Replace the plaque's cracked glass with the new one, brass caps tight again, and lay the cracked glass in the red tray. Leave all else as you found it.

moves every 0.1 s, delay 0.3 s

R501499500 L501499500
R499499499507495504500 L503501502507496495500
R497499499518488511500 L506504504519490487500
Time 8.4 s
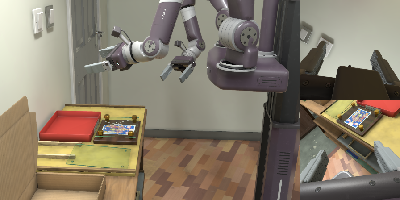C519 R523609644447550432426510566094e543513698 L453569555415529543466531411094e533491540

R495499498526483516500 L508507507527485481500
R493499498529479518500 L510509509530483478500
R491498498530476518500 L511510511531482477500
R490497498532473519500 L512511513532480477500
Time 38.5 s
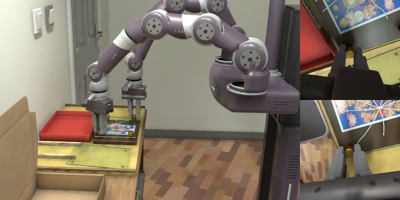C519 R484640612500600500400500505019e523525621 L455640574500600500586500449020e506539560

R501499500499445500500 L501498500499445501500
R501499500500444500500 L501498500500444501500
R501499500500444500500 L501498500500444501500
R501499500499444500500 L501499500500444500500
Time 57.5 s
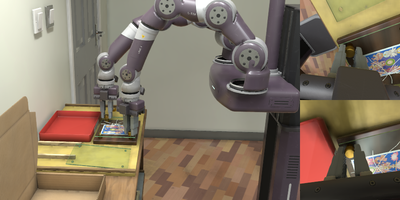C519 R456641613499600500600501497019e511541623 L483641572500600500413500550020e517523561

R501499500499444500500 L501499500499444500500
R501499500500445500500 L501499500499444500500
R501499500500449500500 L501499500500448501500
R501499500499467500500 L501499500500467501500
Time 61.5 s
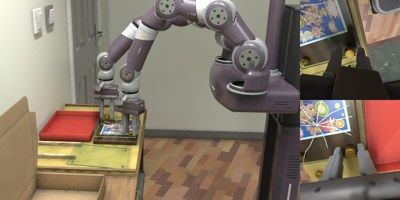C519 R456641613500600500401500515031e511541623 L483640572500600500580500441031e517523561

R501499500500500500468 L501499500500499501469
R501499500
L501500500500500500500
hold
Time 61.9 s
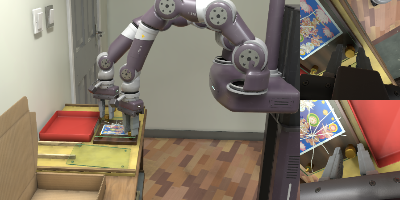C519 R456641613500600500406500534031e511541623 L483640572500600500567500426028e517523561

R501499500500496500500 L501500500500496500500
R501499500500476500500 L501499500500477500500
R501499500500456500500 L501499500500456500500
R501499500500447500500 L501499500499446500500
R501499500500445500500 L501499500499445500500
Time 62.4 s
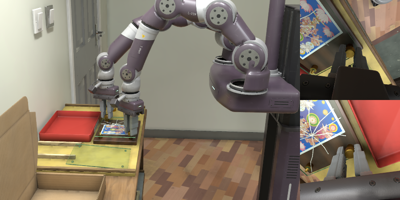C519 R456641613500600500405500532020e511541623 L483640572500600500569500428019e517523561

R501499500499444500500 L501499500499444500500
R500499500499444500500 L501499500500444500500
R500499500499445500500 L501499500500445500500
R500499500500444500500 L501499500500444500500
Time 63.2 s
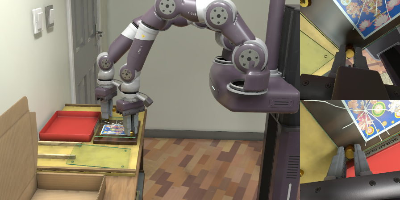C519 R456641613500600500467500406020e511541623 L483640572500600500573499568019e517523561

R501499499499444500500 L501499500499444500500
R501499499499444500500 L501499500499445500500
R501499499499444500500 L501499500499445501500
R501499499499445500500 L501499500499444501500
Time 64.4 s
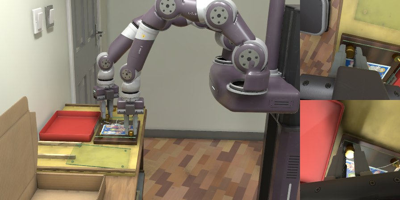C519 R456641614500600500583500555020e511541623 L483640572500600500400500490019e517523561

R502499499499467499500 L500499500500468501500
Le496500503
L500499500499498501500
R502499500500500500500
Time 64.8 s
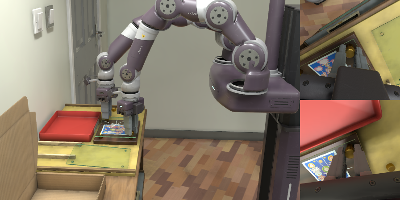C519 R456641613500600500517500598020e510541623 L483640572501600500439501421019e517523561

hold
hold
R502499500500501500511 L500499500500501501512
hold
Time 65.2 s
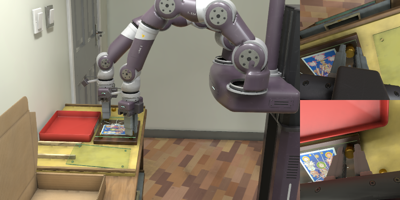C519 R456641613500600500507500600020e510541623 L483640572501600500448500415019e517523561

hold
L501500500
R501499500500504500500 L501500500500504500500
R501499500500523500500 L501499500500523500500
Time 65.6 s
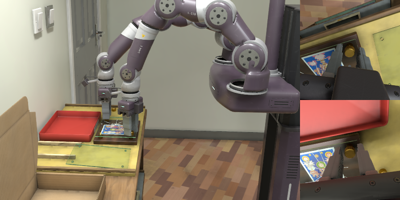C519 R456641613500600500507500600031e510541623 L483640572500600500447500415031e517523561

R501499500500544500500 L501499500500543500500
R501499500500554500500e502504500 L501499500500554500500e498501500
R501499500501555500500 L501499500500556500500
R502499500501555500500 L501499500501555499500
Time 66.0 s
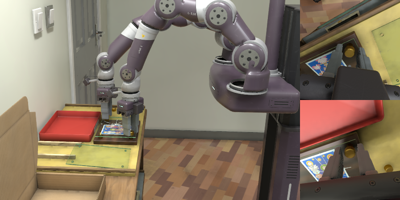C519 R456641613500600500530500595031e510541623 L483640572500600500429500429031e517523561

R501499500501556500500 L501499500501555499500
R501499500500556500500 L501500500500556500500
R501499500500555501500 L501500500500556500500
R502499500501556500500 L501499500500556500500
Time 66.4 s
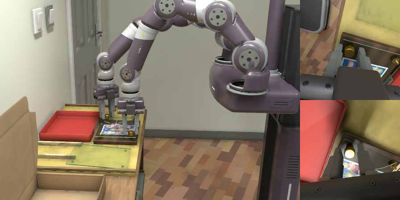C519 R456640613500600500585500552031e511541623 L483640572500600500400500494031e517523561

R501499500501556500500 L501499499501556500500
R501499500500556500500 L501499499501556499500
R501499500500556500500 L501499500500556499500
R501499500500556500500 L501499500500556500500
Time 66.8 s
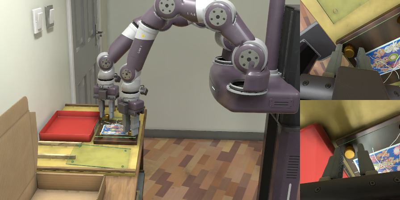C519 R456640613500600500593500462031e511541623 L483640572500600500436500577031e517523561

R501499500501556500500 L501499500500555500500
R501499500501556500500 L501499500501555500500
R501499499500556500500 L501499500501556500500
R501499500500556501500 L501499500500556500500
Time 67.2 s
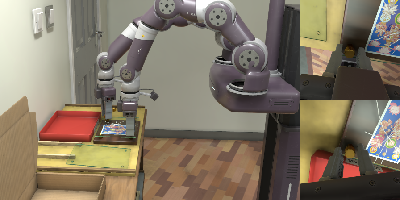C519 R456640613500600500535500406031e511541623 L483640572500600500513500599031e517523561

R501499500501556500500 L501499500500556500500
R502499500500555500500 L501499500500555500500
R501499500500555501500 L501499500500556500500
R501499500501556501500 L501499500501556500500
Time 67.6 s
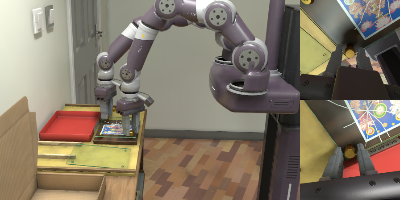C519 R456640613500600500463500407031e511541623 L483640572500600500576500565031e517523561

R501499500500555500500 L501499500501555500500
R501499500500555500500 L500499500500555500500
R501499500500552500500 L500499500500552500500
R501499500500533500500 L501499500500533500500
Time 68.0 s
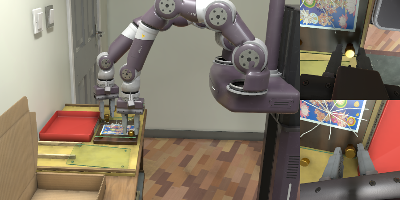C519 R456640613500600500403500475031e511541623 L483640572500600500597500478031e517523561

R501499500500512500500 L501499500500512500500
hold
R501499500500500500469 L501499500500500500468
hold
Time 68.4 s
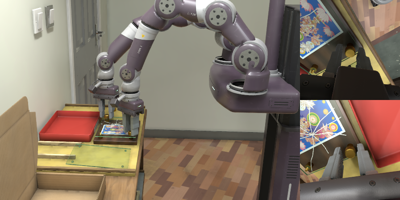C519 R456640613500600500405501532031e511541623 L483640572500600500569500427031e517523561

hold
hold
R501499500500496501500 L500499500500496501500
R501499500500476500500 L500499500500476501500
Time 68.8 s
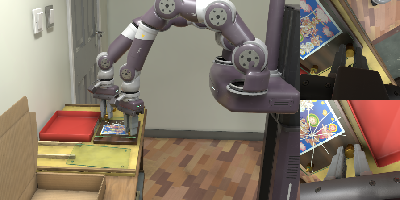C519 R456640613501600500406501534020e511541623 L483640572501600500567499426020e517523561

R501499500500456500500 L500499500500456501500
R501499500500447500500 L500499500500447501500
R501499500500445500500 L500499500500445501500
R501499500500444500500 L500499500500444501500
R501499500499444500500 L500499500500444501500
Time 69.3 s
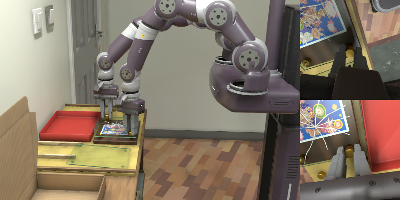C519 R456640613500600500400500501020e511541623 L483640572500600500588500453020e517523561

R501499500499445500500 L500499500499445500500
R501499500500445500500 L500499500499445500500
R501499499500444500500 L501499500500445501500
R501499499499444500500 L501499500500444501500
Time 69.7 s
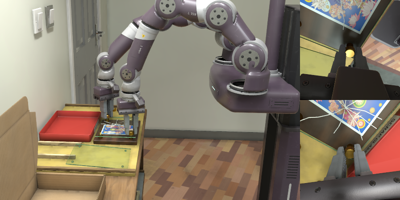C519 R456640613500600500432500427020e511541623 L483640572500600500594500533020e517523561

R501499499499444499500 L501499500499444501500
R501499499499444499500 L501499500499444500500
R501499499499445500500 L501499500499444500500
R501499499499444500500 L501499500500444501500
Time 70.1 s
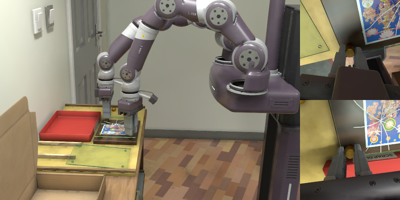C519 R456640614500600500508500400020e511541623 L483640572500600500540500592019e517523561

R501499499499444500500 L501499500499444501500
R501499499499444500500 L501499500499444500500
R501499499499444500500 L501499500500444500500
R501499499499444500500 L501499500500444500500
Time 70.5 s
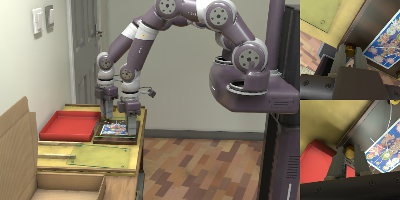C519 R456640614500600500572500430020e511541623 L483640572500600500468500595019e517523561

R502499499500444500500 L501499500500444500500
R502499499500445500500 L501499500499445500500
R502499499499445499500 L501499500499445500500
R502499499499445499500 L501499500499445501500
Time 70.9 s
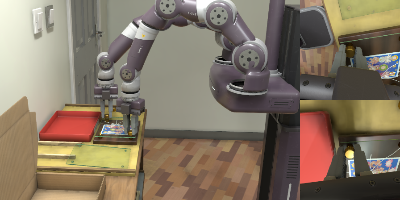C519 R456640614500600500598500517020e511541623 L483640572500600500405500530019e517523561

R502499499500444500500 L501499500500444501500
R502499499500448500500 L501499500500448501500
R502499499499467499500 L501499500500467500500
L501499500500488500500
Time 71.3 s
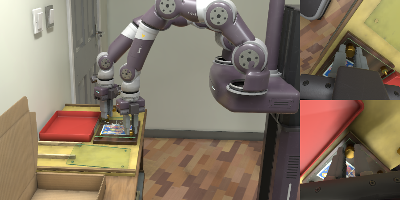C519 R456640613500600500554500584020e511541623 L483640572500600500413500451019e517523561

R502499500500498500500
hold
hold
R502499500500501500511 L501499500500500500511
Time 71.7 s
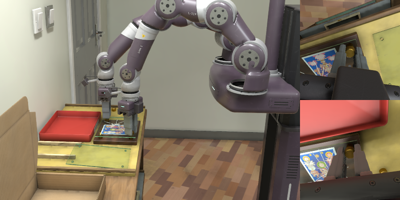C519 R456640613500600500507500600020e511541623 L483640572500600500447500415019e517523561

hold
L501500500
hold
R500499500500504500500 L501499500500504500500
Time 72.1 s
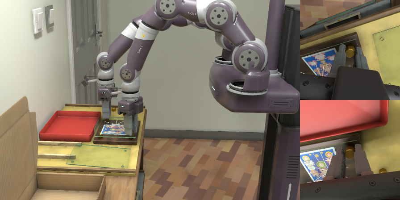C519 R456640613500600500507500600022e511540623 L483640572500600500447500415020e517523561

R500499500500523500500 L501499500500523500500
R501499500500543500500 L501499500500544500500
R501499500500553500500 L501499500500553500500
R501499500501555500500 L501499500501555500500
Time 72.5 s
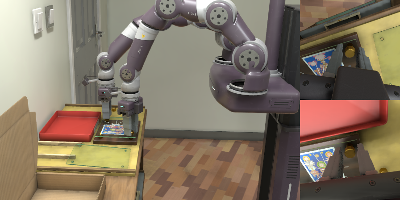C519 R456640613500600500510500600031e511541623 L483640572500600500445501416030e517523561

R501499500501556500500 L501499500501556500500
R501499500501556501500 L501499500500555500500
R501499500500556501500 L501499500500556500500
R502499500500555500500 L501499500501556500500
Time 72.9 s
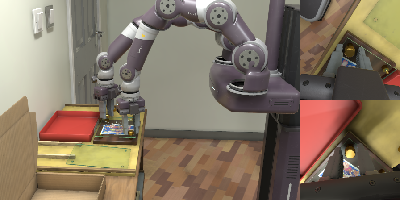C519 R456640613500600500573500568031e511541623 L483640572500600500404500474030e517523561

R502499500500556500500 L501499500501556500500
R501499500501556500500e500502500 L501499500500555500500e496499501
R501499500501555500500 L501499500500555500500
R501499500500556500500 L501500500500556500500
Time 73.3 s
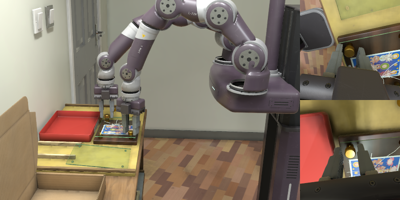C519 R456640613500600500600500492031e511540623 L483640572500600500415500553030e517523561

R501500500500556500500 L501500500500556500500
R501499500500556500500 L501499500500556499500
R501499500500555500500 L501499500500555499500
R501499500500555500500 L500499500501556500500
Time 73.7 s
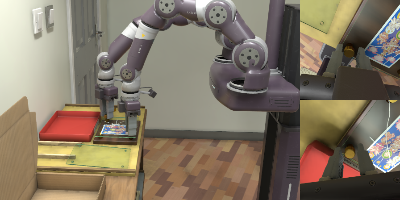C519 R456640613500600500561500421031e511540623 L483640572500600500482500598030e517523561

R501499500501555500500 L501499500501556500500
R501499500501556500500 L501499499500556500500
R501498499501556501500 L501499499500555500500
R501498500500556501500 L501499500500555500500
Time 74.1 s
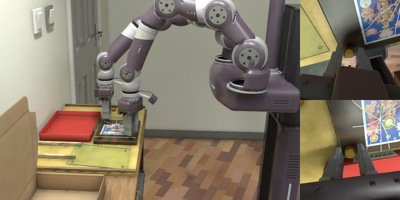C519 R456640613500600500494500400031e511541623 L483640572500600500552500585030e517523561

R501499500500556500500 L501499500500556500500
R501499500500556500500 L501499500500556500500
R501499500501556500500 L501499500501556500500
R501499500501552501500 L501499500501552500500
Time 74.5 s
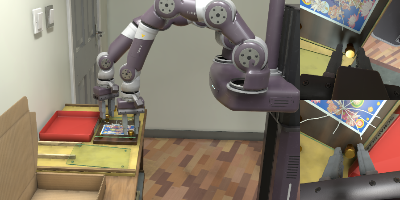C519 R456640613500600500416500446031e511540623 L483640572500600500600500509030e517523561

R501499500500532501500 L501499500500532500500
R501499500500512500500 L501499500500512500500
hold
R501499500500499500469 L501500500500500500469
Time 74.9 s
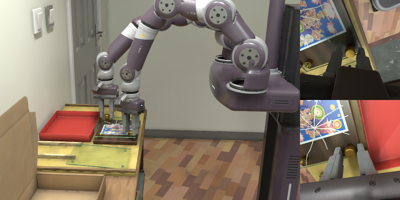C519 R456640613500600500403500524031e511541623 L483640572500600500575500434030e517523561

hold
hold
hold
R501499500500496500500 L500499500500496500500
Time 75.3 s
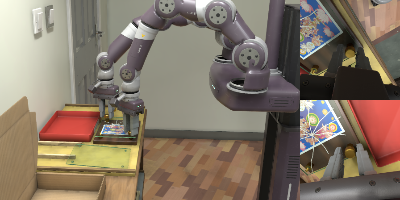C519 R456640613500600500406500534020e511541623 L483640572500600500567500426020e517523561

R501499500500477500500 L500499500500477500500
R501499500499457500500 L501499500499456501500
R501499500499447500500 L501499500499446501500
R501499500499444500500 L501499500500444500500
R501499500500444500500 L501499500500444500500
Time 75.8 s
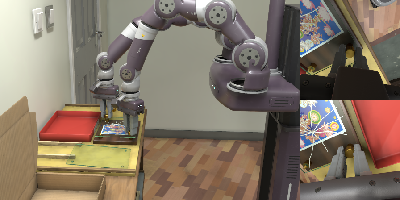C519 R456640613500600500404500527019e510541623 L483640572500600500572500431020e517523561

R501499500500445500500e502504500 L501499500499445500500e499501499
R501499500499444500500 L501499500500444500500
R501499500499444500500 L501499500500444501500
R501499500500444500500 L501499500499444500500
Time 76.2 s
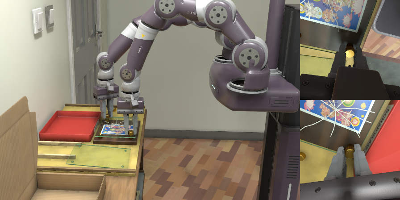C519 R456640613500600500418500443019e511541623 L483640572500600500599500512020e517523561

R501499500500444500500 L501499500499444500500
R501499499499445500500 L501499500499445501500
R501499499499444500500 L501499500499444501500
R501499499499444500500 L501499500499444500500
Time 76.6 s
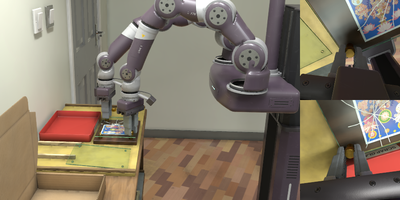C519 R456640613500600500487500401019e511541623 L483640572500600500557500582020e517523561

R501499500499444500500 L501499500500444500500
R501499500499444499500 L500499500500444501500
R501499499499445499500 L500499500499445500500
R501499499500444500500 L500499500499444500500
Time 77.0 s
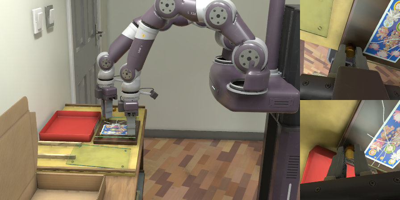C519 R456640613499600500564501424019e511541623 L483640572500600500479500598020e517523561

R501499499500444500500 L500499500499444501500
R501499499499445499500 L500499501499445501500
R501499500499444500500 L500499501500444501500
R502499500500445500500 L500499501500445501500
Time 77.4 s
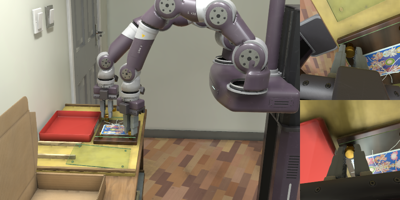C519 R456640613500600500600500497019e511541623 L483640572500600500413500550020e517523561

R502499499500444500500 L500499500500444501500
R502499499499444500500 L500499500500444501500
R502499499499448499500 L500499500499448501500
R502499499500467499500 L500499500499467501500
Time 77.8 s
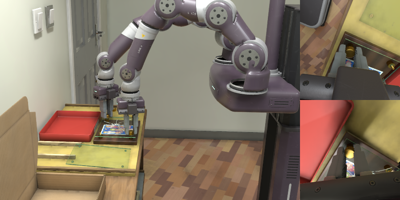C519 R456640613500600500570500571019e511541623 L483640572501600500405501470020e517523561

R502499500500488500500
L500499500500498501500
hold
hold
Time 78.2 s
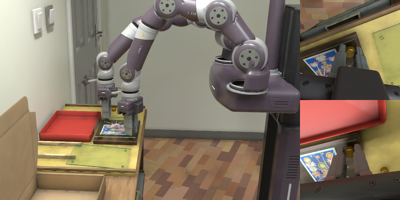C519 R456640613500600500509500600019e511541623 L483640572501600500446500416020e517523561

R502499499500501500512 L501499500500501501511
hold
L501499500
hold
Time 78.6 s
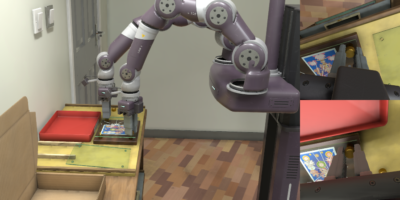C519 R456640613500600500507500600019e511541623 L483640572501600500448500415020e517523561

hold
hold
R501499500500504500500 L501499500500504500500
R501499501500523500500 L501500500500523500500
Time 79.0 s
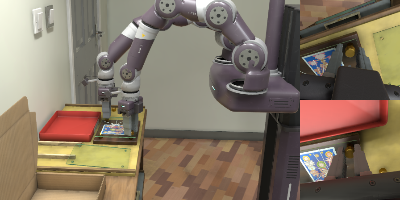C519 R456640613500600500507500600019e511541623 L483640572500600500447500415031e517523561

R501499501500544500500 L501500500500543500500
R501499500500554500500 L501499500500553500500
R501499500500556500500 L501499500500556500500
R501499500501555500500 L501499500500556499500
